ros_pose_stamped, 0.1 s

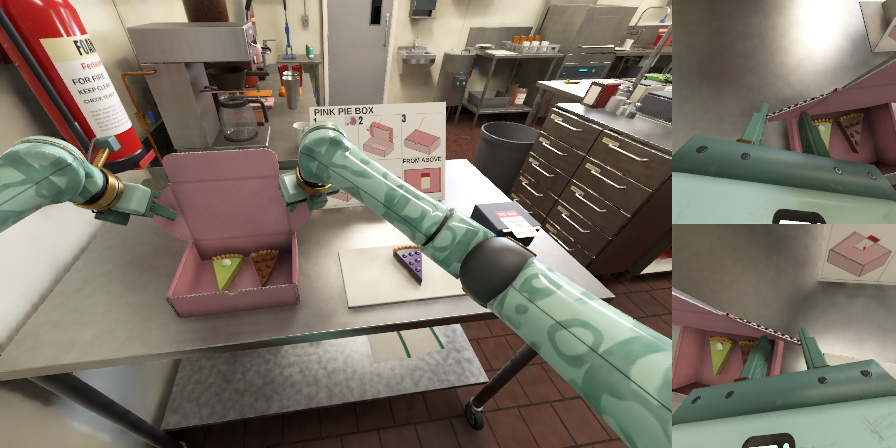R 631 29 1060, 53 24 -82, 38 -92 -2, 41. L 615 327 1064, 58 -14 -80, -27 -96 -3, 41. Base. Head -5 40. Camera 142 -6 1409, 76 -6 -64, -8 -100 0
right_pose: {position: {x: 0.6314, y: 0.0294, z: 1.0602}, orientation: {x: -0.935, y: -0.183, z: -0.296, w: 0.068}}
right_gripper: {position: 0.0409}
left_pose: {position: {x: 0.6149, y: 0.3274, z: 1.0641}, orientation: {x: 0.940, y: -0.135, z: 0.311, w: 0.031}}
left_gripper: {position: 0.0415}
base: {forward: 0.0000, left: 0.0000, turn_left: 0.000}
head: {pan: -0.079, tilt: 0.699}

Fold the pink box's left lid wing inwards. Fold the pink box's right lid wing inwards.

right_pose: {position: {x: 0.6249, y: 0.0332, z: 1.0597}, orientation: {x: -0.948, y: -0.109, z: -0.296, w: 0.046}}
right_gripper: {position: 0.0399}
left_pose: {position: {x: 0.6089, y: 0.3220, z: 1.0644}, orientation: {x: 0.948, y: -0.060, z: 0.313, w: 0.011}}
left_gripper: {position: 0.0405}
base: {forward: 0.0000, left: 0.0002, turn_left: 0.000}
